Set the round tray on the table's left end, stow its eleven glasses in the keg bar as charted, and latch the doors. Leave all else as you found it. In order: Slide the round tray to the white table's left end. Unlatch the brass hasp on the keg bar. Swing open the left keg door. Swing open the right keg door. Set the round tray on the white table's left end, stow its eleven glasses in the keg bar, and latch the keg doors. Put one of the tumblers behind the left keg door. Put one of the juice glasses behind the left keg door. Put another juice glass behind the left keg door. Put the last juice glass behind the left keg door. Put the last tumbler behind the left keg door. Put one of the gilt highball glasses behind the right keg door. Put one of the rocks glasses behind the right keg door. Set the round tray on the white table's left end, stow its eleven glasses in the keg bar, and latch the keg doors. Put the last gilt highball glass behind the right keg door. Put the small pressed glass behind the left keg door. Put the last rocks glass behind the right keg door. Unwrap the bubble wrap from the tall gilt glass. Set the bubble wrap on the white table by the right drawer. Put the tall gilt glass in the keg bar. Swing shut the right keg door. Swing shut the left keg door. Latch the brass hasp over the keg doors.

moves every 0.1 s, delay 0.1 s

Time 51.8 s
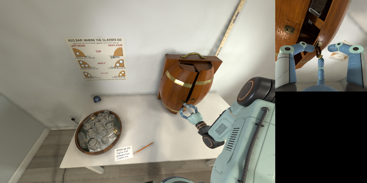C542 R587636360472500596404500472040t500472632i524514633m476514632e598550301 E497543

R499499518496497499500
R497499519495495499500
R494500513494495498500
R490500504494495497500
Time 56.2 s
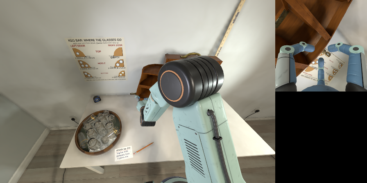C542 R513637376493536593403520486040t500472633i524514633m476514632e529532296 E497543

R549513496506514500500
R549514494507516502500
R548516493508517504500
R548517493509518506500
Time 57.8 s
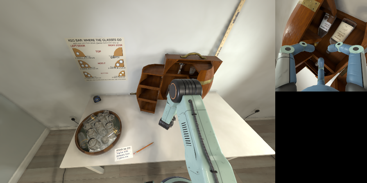C542 R591656382562504579421498562040t500472633i524514633m476514632e552567325 E497543

R535503481502505496500
R517501491501503498500
R504501498
hold
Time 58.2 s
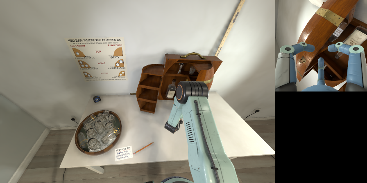C542 R601656377566500576424500566040t500472633i524514633m476514632e558570326 E497543

R499500500
hold
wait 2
R500499500
hold
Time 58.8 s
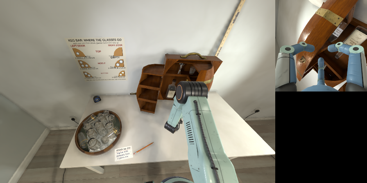C543 R601656377566500575425500566040t500472633i524514633m476514632e558570326 E497543

hold
hold
R505500505
R511499510
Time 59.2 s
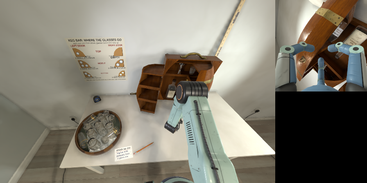C542 R602656378566500575425500566040t500472633i524514633m476514632e559570326 E497543

R513499512
R512499511
R509500509500499500500
R508500507500498500500
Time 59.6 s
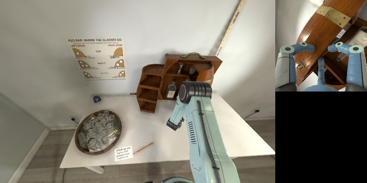C542 R606656382565500576424500565040t500472632i524514633m476515632e562570326 E497543

R511500508500498500500
R513500510500497500500t500499502m499497502
R515500513500497500500t500498503i499499500m498496502
R517500514500496501500t500500502i496497498m501495500
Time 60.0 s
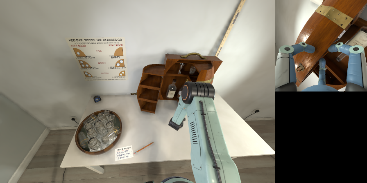C542 R609656385563499578422500563040t500472630i524514633m477517632e566570326 E497543

R515500512499496501500t500502501i495497498m502495499
R514500510499496500500
R514500509500496500500
R514500509500496501500
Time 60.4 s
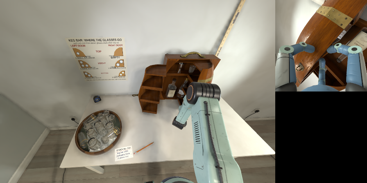C542 R614656388558499581419500558038t500473630i520513632m477518631e572571325 E497543

R514500509500496501500
R513500507500496500500
R510500505
hold
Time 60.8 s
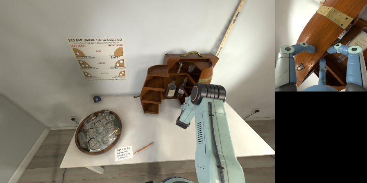C542 R616656390554499584416500554037t500474630i520514631m477519631e576571324 E497543

hold
R498496496499500501500t500500501i500497499
R490492490497501501500
R483482488495502500500t500498501i504500501m498498501
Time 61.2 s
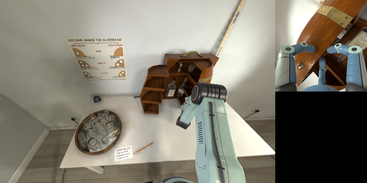C543 R614654388554501584416501554034t500474631i520513631m478514631e574568322 E497543

R479473490493503500500m498500502
R478464495493504501500t500498501
R478460500493505501500
R480459507495506501500
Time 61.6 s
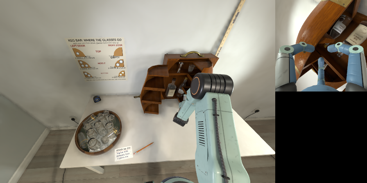C542 R605640385559510580419506558039t500472632i524514632m476514633e563550315 E497543

R482459513497506502500
R483458518498505503500
R484459520499504504500
R484459522501503506500
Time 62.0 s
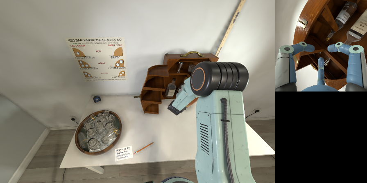C542 R598623392564515575424505564039t500472632i524514632m476514633e555536305 E497543

R486463521501502506500
R491476513
R497492505
hold
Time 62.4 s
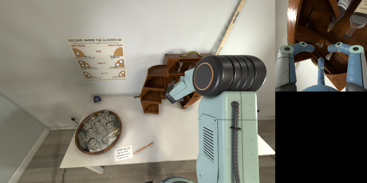C542 R594612398565518574425500566039t500472632i524514632m476514633e552531300 E497543

hold
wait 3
R501500500
hold
hold
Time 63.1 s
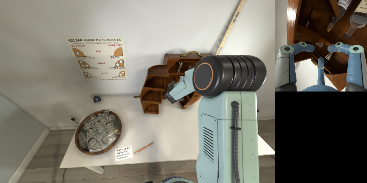C543 R594612398565518574425500566039t500472632i524514632m476514633e552531300 E497543

hold
R510500505
R521500509
R525500509
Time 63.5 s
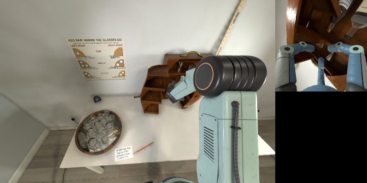C542 R599612400565518574425500566039t500472632i524514632m476514633e555532301 E497543

R523500505501498500500
R519500498501497500500
R517499492500496500500
R519499488500496500500t500496502
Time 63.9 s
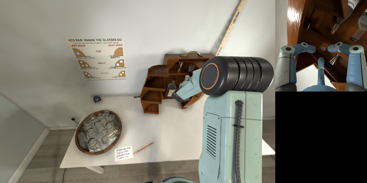C543 R606612400562517576422500563035t500478629i524514632m476514633e560532301 E497543

R521500487500496500500t500492504
R513501493t500495502
R502500498500498500500t500499500
Rt500501500
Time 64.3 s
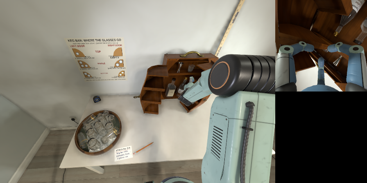C543 R611612396559517579420500560040t500471633i524514632m476514633e562531299 E497543

hold
Rt500501500
hold
hold
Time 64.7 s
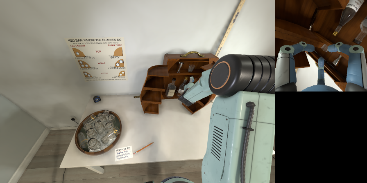C542 R611613396559517579420500560039t500472633i524514632m476514633e562531299 E497543

hold
R509500491500497500500
R518499481500493500500
R522499478500491500500
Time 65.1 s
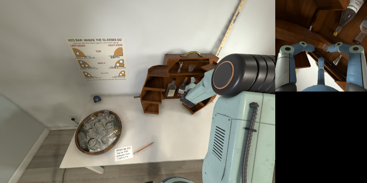C543 R615612392555517582417500556039t500472633i524514632m476514633e566529296 E497543

R521499479500492500500
R522500482500492500500
R524500485500492500500
R527501487500492500500
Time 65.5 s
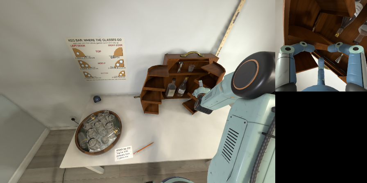C542 R624612385544517588411500545039t500472633i524514632m476514633e574527291 E497543

R530500488500492500500
R534500488501490500500
R538500488501489500500
R542501488500488500500
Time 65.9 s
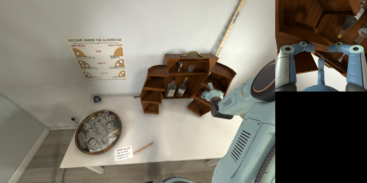C542 R638612379532517593405499532039t500472633i524514632m476514633e585529287 E497543

R543501488500488499500
R540501491500489499500
R538501493500489500500
R535501496499490500500
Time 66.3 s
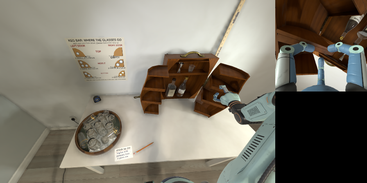C542 R655613375516516597401500516039t500472633i524514632m476514633e600535284 E497543

R533501498499491500500
R530501500500492500500
R528501501500493500500
R524501502500494500500
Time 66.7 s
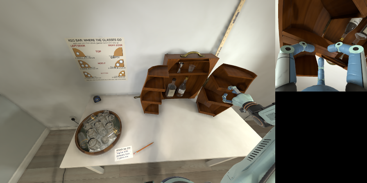C542 R668613375503517598400500504039t500472633i524514632m476514633e610543283 E497543

R521501503500494500500
R518501503500495500500
R515500503500496500500
R509500502
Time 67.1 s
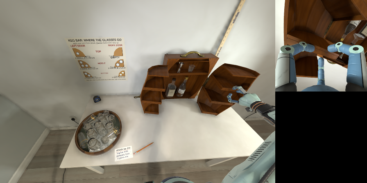C543 R676614376496518598400500496039t500472633i524514632m476514633e617550282 E497543

hold
hold
hold
hold
